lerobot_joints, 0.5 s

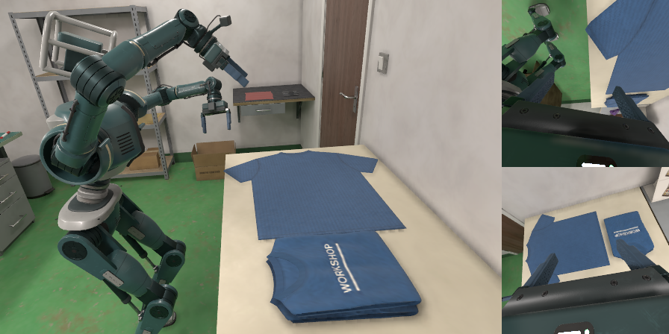R joints 142 29 -103 87 -84 81 -123, 534 -123 1308, 71 0 -71, -1 -100 0, 110. L joints 74 78 -63 106 -63 87 -79, 403 311 1013, 1 -51 -86, 95 -26 16, 110. Torso joints 368. Base. Camera 523 -1032 1467, 2 90 -44, 100 -5 -6
{"right_j1.pos": 141.6, "right_j2.pos": 28.5, "right_j3.pos": -102.7, "right_j4.pos": 86.7, "right_j5.pos": -83.8, "right_j6.pos": 81.1, "right_j7.pos": -122.8, "right_grip.pos": 100, "left_j1.pos": 73.9, "left_j2.pos": 78.5, "left_j3.pos": -62.6, "left_j4.pos": 105.5, "left_j5.pos": -63.2, "left_j6.pos": 87.1, "left_j7.pos": -79.3, "left_grip.pos": 100, "t1.pos": 368.0, "forward.pos": 0.0, "left.pos": 0.0, "turn_left.pos": 0.0}

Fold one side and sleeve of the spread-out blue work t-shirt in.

{"right_j1.pos": 141.9, "right_j2.pos": 28.4, "right_j3.pos": -102.9, "right_j4.pos": 86.3, "right_j5.pos": -83.5, "right_j6.pos": 81.0, "right_j7.pos": -123.0, "right_grip.pos": 100, "left_j1.pos": 95.9, "left_j2.pos": 67.0, "left_j3.pos": -89.9, "left_j4.pos": 103.8, "left_j5.pos": -67.7, "left_j6.pos": 84.3, "left_j7.pos": -65.4, "left_grip.pos": 100, "t1.pos": 366.5, "forward.pos": 0.1, "left.pos": -0.2, "turn_left.pos": 0.0}
